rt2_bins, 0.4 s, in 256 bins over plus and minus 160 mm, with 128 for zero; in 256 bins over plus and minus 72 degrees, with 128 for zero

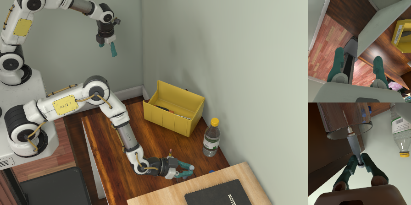R 588 -405 150, 91 -24 -34, 26 97 1, 8. L 462 220 264, 0 0 -100, 41 -91 0, 72. Camera 187 -1123 1488, 22 61 -76, 94 -34 0

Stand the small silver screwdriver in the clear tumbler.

0 123 129 97 128 128 128 255 128 128 128 128 128 128 0
